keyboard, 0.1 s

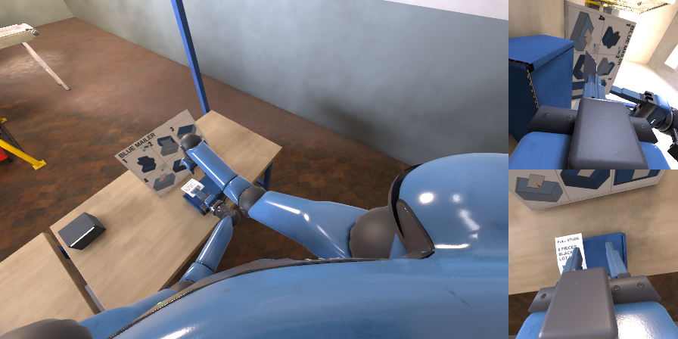R -282 691 476, -23 96 18, 61 -1 80, 46. L -276 754 376, -80 9 60, -6 -100 6, 0. Base. Head -17 56. Camera 881, 0 83 56, 100 0 0

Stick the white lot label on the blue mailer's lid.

L> d20 f3 w9 x1
